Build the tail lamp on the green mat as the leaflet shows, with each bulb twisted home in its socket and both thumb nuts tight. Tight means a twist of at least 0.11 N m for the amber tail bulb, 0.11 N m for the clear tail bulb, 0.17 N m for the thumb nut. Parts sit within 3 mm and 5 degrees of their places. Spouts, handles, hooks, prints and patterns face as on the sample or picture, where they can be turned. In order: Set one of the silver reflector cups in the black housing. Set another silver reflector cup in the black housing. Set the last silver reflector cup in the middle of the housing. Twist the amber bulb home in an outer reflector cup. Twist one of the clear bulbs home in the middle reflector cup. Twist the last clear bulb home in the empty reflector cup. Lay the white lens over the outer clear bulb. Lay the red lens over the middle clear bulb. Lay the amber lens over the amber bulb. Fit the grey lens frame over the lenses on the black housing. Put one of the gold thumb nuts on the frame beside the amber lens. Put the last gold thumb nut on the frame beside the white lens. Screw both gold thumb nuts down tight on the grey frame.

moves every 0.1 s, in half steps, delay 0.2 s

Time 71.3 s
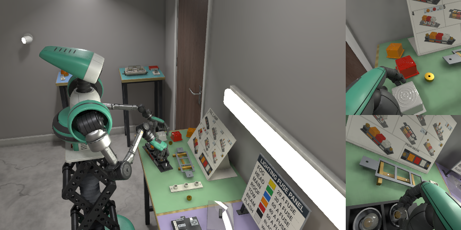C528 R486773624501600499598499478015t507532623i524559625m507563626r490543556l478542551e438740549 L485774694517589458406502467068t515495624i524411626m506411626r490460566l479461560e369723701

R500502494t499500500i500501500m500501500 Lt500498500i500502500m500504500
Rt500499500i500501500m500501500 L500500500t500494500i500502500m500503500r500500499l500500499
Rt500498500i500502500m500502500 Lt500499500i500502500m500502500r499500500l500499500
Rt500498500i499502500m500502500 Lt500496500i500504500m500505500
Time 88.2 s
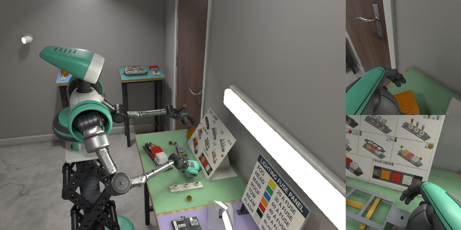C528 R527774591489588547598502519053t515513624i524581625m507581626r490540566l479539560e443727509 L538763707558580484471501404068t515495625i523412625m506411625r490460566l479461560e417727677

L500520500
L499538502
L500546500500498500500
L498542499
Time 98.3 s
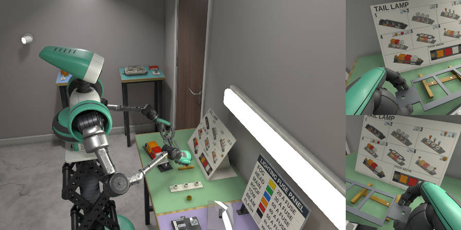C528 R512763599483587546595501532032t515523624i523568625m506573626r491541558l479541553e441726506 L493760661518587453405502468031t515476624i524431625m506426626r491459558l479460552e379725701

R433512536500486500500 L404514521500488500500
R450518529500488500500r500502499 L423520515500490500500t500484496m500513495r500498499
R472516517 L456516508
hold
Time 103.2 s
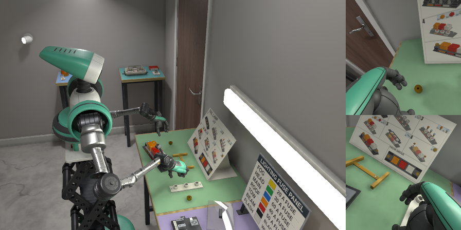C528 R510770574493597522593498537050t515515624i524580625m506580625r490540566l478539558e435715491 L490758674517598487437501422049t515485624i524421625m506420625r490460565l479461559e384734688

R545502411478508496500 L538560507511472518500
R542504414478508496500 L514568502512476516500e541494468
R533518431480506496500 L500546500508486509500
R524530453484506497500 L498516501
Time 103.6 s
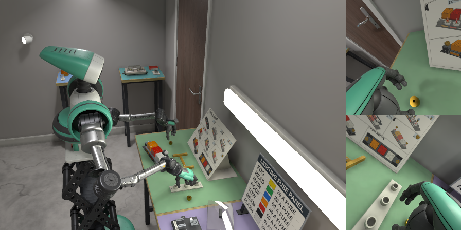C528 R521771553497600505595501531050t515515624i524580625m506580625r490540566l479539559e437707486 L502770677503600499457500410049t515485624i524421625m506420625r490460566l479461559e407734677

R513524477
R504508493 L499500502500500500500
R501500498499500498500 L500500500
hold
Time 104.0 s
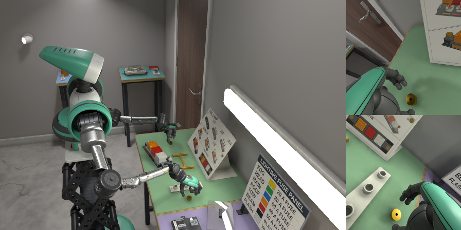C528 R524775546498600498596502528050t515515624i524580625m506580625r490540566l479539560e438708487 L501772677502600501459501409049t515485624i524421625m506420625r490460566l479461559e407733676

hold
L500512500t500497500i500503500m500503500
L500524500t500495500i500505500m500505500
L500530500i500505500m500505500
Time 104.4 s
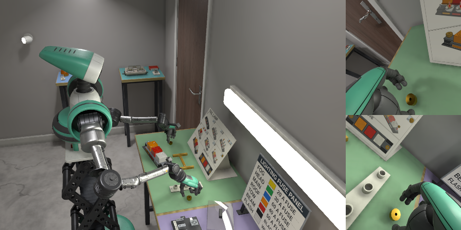C528 R524775545499600498596502528050t515515624i524580625m506580625r490540566l479539560e437708487 L501772677502600501459501409049t515485624i524421625m506421625r490460566l479461559e407733676

L499528502t500498500i500501500m500501500
Lt500492499i499503499m500503499r500500499l500500499
L498506499t500501500i500501500m500501500r500500501l500500501
Lt500495500i500504500m500504500r500500499l500500499
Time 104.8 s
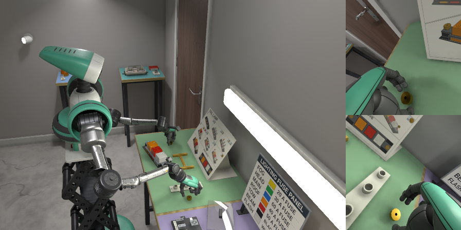C528 R524775546499600498596502528050t515515624i524580625m506580625r490540566l479539560e437708487 L502778677502600501459501409040t515481624i524425625m506425625r490460566l479461559e407734675

Lt500502501i500500501m500500501r500500501l501500501
Lt500496500i500501500m500501500r499500500l501500500
Lt500498500i500504500m500504500r500500501
Lt500496500i500505500m500505500
Lt500497500i500505500m500505500
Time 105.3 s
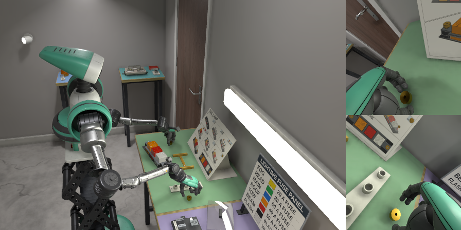C528 R524775546499600498596502528050t515515624i524580625m506580625r490540566l479539560e437708487 L501778677502600501459501409035t515477624i524428625m506428625r490460566l479461559e407734675

Lt500497500i500505500m500505500
Lt499497500i500505500m500505500
Lt499496500
Lt500499500i500501500m500501500
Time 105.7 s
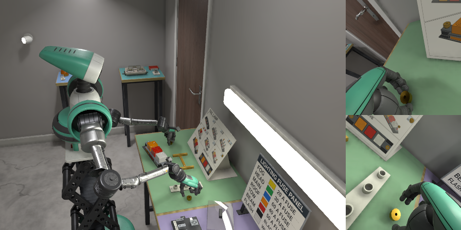C528 R524775546499600498596502528050t515515624i524580625m506580625r490540566l479539560e437708487 L501778677502600501459501409024t516473624i524434625m506434625r490460566l479461559e407734675

Lt501492498i499503499m500503498r500500498l500500499
Lt502485496i499507498m500506497r500500497l500500497
L500496500t502482494i499509497m500508496
L500472500r500500497l501500497
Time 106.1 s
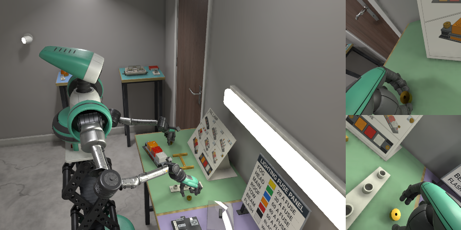C528 R524775546499600498596502528050t515515624i524580625m506580625r490540566l479539560e437708487 L501778677502600501459501409021t515472624i524436626m506436625r490460566l479461559e407734675

L496446499t502483495i498510497m499509497r500500497
L475430494l501499498
L447428490r500500497l500500498
L417446484e446510526
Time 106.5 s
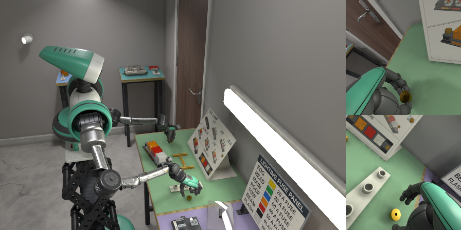C528 R524775546499600498596502528050t515515624i524580625m506580625r490540566l479539560e437708487 L501771676502600501459501409018t515470624i524437625m506437625r491460561l479461555e406734676

L398470478r499500497l500500498e430514525
L390488476e419514520
L392500476e416510515
L410516481r500499499l500499499e424504511
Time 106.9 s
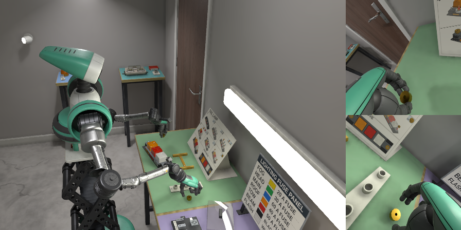C528 R524775546499600498596502528050t515515624i524580625m506580625r490540566l479539560e437708487 L486762673502600501459502409018t515471624i523437625m506438625r490460559l479461553e396736680

L432530484e438502506
L463524491
Lt501483495i499509497r500499499l500499499
L500502500
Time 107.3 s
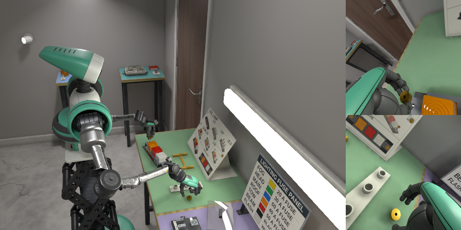C528 R524775545499600498596502528050t515515624i524580625m506580625r490540566l479539560e437708487 L467764669502600500459501409018t515471624i523437625m506438625r490459557l478460552e380737683

L500500500
R500502500t500503500i500498500m500498500 L500502500r500498499
R499512502t500505500i500495500m500495500 L498508499
R499522502 L498518499498498499500
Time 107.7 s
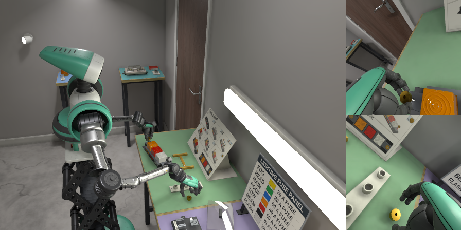C528 R524775546499600498596502528050t515515624i524579625m506580625r490540566l479539560e437708487 L465766669502600500459501409018t515471624i524437625m506438625r490458556l478459551e379737683

R500528500t500503500i500496500m500496500 L499522502
R500528500t500504500m500499500 L499520502
R500518500t500500501m500499500 L500512500
Rt500503500i500498500m500498500 L500504500501506498500
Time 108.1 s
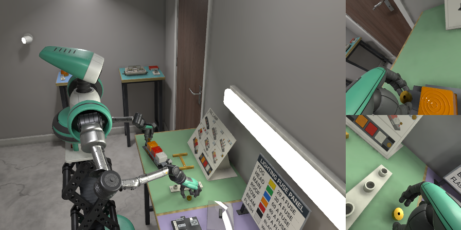C528 R524780546499600498596502529040t515520624i524574625m506574625r490540566l479539560e437711488 L465770669502600499460500408018t515471624i524437625m506438625r490457556l478459551e377738682

Rt501510498i499494499m500494499r500500498l500500498 L499502502501538498500
Rt500499500i500500501m500499500r500500501l500499500 L499502502500572500500e458456571
Rt499496501i500502501m500502501r500500501l500500501 L499502502500588500500
Rm500503501r500500501l500500501 L499502502500592500500
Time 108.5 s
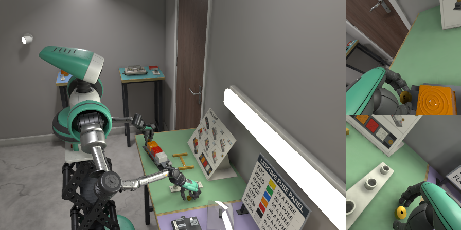C528 R524781546499600498596502529033t516524624i523571625m506572625r490540565l479539559e437711489 L465770669503600500451501413018t515471624i524437625m506438625r490457556l478459551e375736685

Rt500498500 L499502502500592500500m500506498
R500500500 L499502502500592500500e480406582
L499502502498592499500
L499502502498586499500
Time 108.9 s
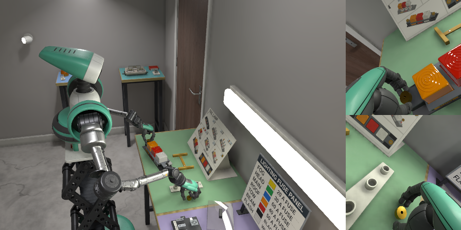C528 R524781546499600498596502528038t515520625i523573626m506573625r490540566l479539560e437711489 L465771669502600500405501468018t515471624i524437625m506438625r490457556l478459551e366717706

L499500502498556499500
hold
hold
hold
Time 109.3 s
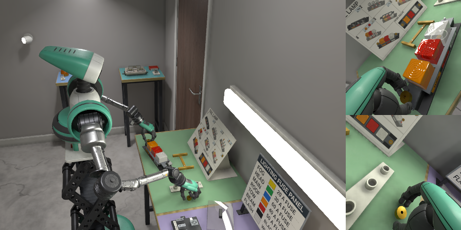C528 R524781546499600498596502528038t515520624i523573626m506573625r490540566l479539560e437711489 L465771669501600499401501516018t516471624i524437625m506438625r490457556l478459551e367706714

Rt500506500i500493500m500494500 Lt500491498i499505499m500503499
R500500500t500511500m500489500 L499500502t500501500i500501500m500501500
Rt500505500i500493500m500494500 Li500499500m500499500
Rt500504500i500495500m500495500 L499498502t500502500i500499500m500499500
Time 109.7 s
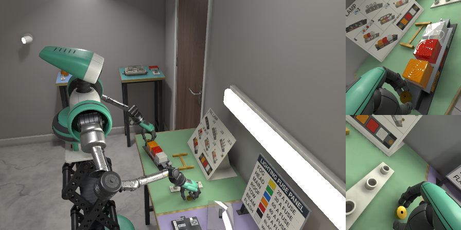C528 R524781546499600498596502528031t515523624i524569626m506570626r490540566l479539560e437711489 L465771669501600499401501516019t516471624i524436625m506437625r490457556l478459551e367706714

Rt500502499i500497499m500498499 L500482500t500502500i500498500m500498500
Rt501507498i500496498m500496498r500500498l500500498 L500468500502500501500t500503500i500498500m500497500
Rt501512497i499494498m500495498r500500497 L499472498t500502500i500497500
R499496502t501513497m500495498r500500497l501500497 Lm500497500r500501502l500501501
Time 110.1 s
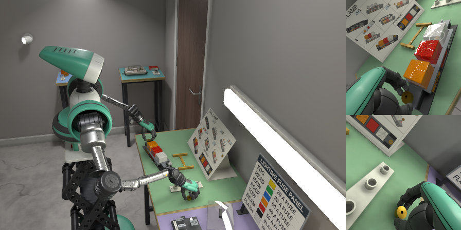C528 R524781546499600498596502528022t515528624i524564626m506564625r490540566l479539560e437711489 L465768669501600499401501516024t516474624i524434626m506435625r490457556l478459551e367705714

R499478504500498500500t501513497i499494499m500494498r500500497 Lm500497500r500502506l501502505
R495456509500492500500t501513497i499492498m500493498r500500497l501501498 Lt499500500r500501504l500501504
R483450537500482500500t501513496r500500497l501500498 Lm501499500r500503504l500501503
R468458566500474500500t501514496m500492497r500500497l500500498 Lr500502504l500500502
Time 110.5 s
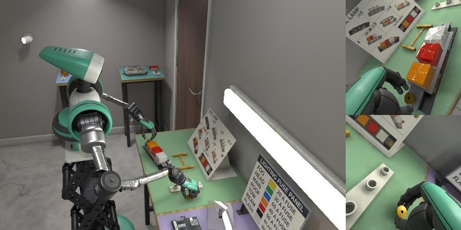C528 R524777547499600498595502531019t515530624i524564626m506564625r490540562l479540556e437709487 L464766669501600500401501516029t516475624i524431626m506431625r490459560l478460555e367704715

R457470583500470500500t501515496r500500497l500500498
R454478591500468500500l500500498 Ll501500502
R454484593501468502500 Lr500500502
R454488593501468502500t501513496m499493497r499501498l500501498 Ll500500502
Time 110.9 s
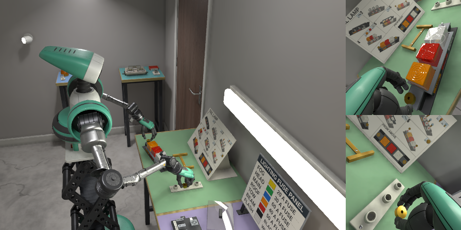C528 R517771560499600498588502547019t515530624i524563625m507563625r491540559l479540554e439708488 L464766669501600500401501516029t515475624i524431626m507431625r490461564l478460557e367704715

R452488592500468500500 Lr500499501l500500502
R452486590500468500500t500512497i499493498m500494498r500501499
R454486591502468501500m500494498r500502499l500501499
R454486593502468501500
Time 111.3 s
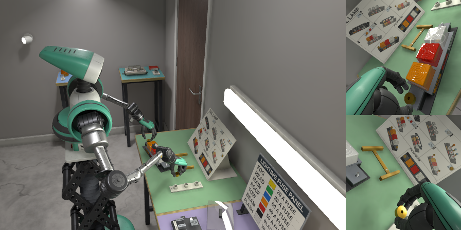C528 R508768580499600497575502566019t515529624i524563625m506563625r490541557l479541551e442714494 L465766669501600500401501516029t515475624i524431626m507431625r490460566l479461559e367704715

R454488593500468500500i499494498
R455494589500470500500
R464510573500474500500
R474522553502478501500
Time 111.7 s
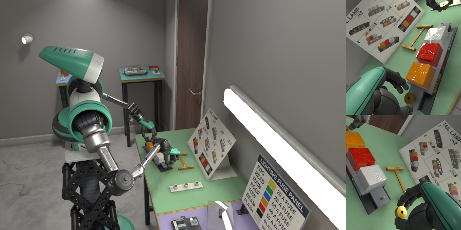C528 R498766599499600497557503582019t515529624i524563625m506563625r490542556l478542551e447720504 L464766669501600500401501516029t515475624i524431626m507431625r490460566l479461559e367704715

R486518527502488501500
hold
R500502500500500500500
R501500498
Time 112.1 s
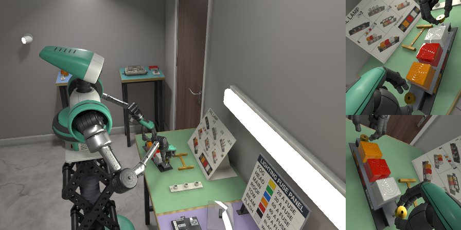C528 R493769609499600498547502588019t515529624i524563625m506563625r490542556l478542551e449724511 L465766669501600500401501516029t515475624i524431626m507431625r490460566l479461559e367704715

R501500498t502513496r500501500
R501508498
R501516498
R501522498
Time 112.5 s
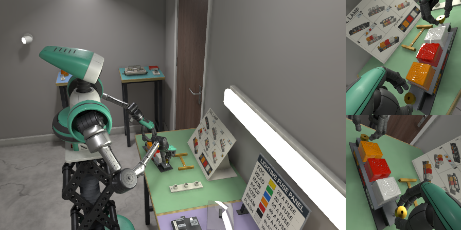C528 R493769609499600498547502588019t515529624i524563625m506563625r490543556l478542551e449724511 L464766669501600500401501516029t515475624i524431626m507431625r490460566l479461559e367704715

R502520501t501514496i498493498m500493497
R500512500t501515496i498492498
R500504500500504500500m500493497
R500502500499536502500t501516495m500493497
